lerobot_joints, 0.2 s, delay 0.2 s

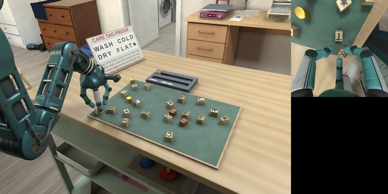R joints -12 -9 139 -15 -92 -163, 351 31 44, 0 0 -100, -98 19 0, 32, tips 0 -25 152, 21 12 152, -22 12 152. Torso joints 702. Base. Camera -90 -481 494, 69 46 -55, 52 -85 -6
{"j1.pos": -12.3, "j2.pos": -8.7, "j3.pos": 138.6, "j4.pos": -14.6, "j5.pos": -92.1, "j6.pos": -162.5, "grip.pos": 22, "thumb_x.pos": 0.0, "thumb_y.pos": -24.5, "thumb_z.pos": 152.3, "index_x.pos": 20.9, "index_y.pos": 12.1, "index_z.pos": 152.3, "middle_x.pos": -21.6, "middle_y.pos": 12.5, "middle_z.pos": 152.1, "t1.pos": 702.0, "forward.pos": 0.0, "left.pos": 0.0, "turn_left.pos": 0.0}

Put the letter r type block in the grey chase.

{"j1.pos": -12.4, "j2.pos": -10.0, "j3.pos": 137.1, "j4.pos": -14.6, "j5.pos": -89.2, "j6.pos": -161.7, "grip.pos": 7, "thumb_x.pos": 0.0, "thumb_y.pos": -18.9, "thumb_z.pos": 151.3, "index_x.pos": 12.9, "index_y.pos": 7.9, "index_z.pos": 150.0, "middle_x.pos": -15.0, "middle_y.pos": 8.6, "middle_z.pos": 150.1, "t1.pos": 702.0, "forward.pos": 0.0, "left.pos": 0.0, "turn_left.pos": 0.0}
